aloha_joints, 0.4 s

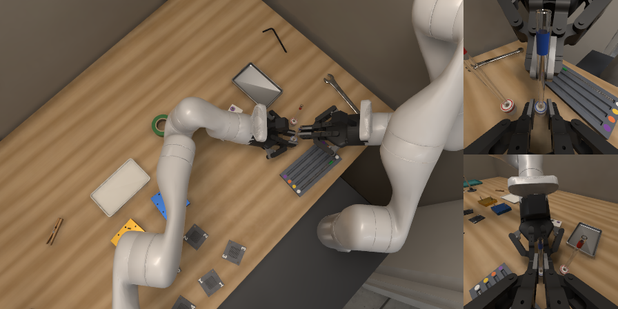R joints -50 43 49 141 -57 89 12, 295 -437 104, 69 52 -51, 61 -79 0, 6. L joints 50 81 -9 25 -49 74 99, 325 -414 37, -58 -59 -57, -71 71 -1, 19. Camera 243 -115 950, 17 -17 -97, -71 -70 0
[0.873, 1.405, -0.154, 0.444, -0.854, 1.287, 1.719, 0.22, -0.879, 0.748, 0.862, 2.461, -1.001, 1.562, 0.212, 0.07]

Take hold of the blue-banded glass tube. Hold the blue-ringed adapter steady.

[0.874, 1.409, -0.152, 0.442, -0.853, 1.287, 1.718, 0.13, -0.853, 0.679, 0.889, 2.451, -0.966, 1.578, 0.142, 0.00]
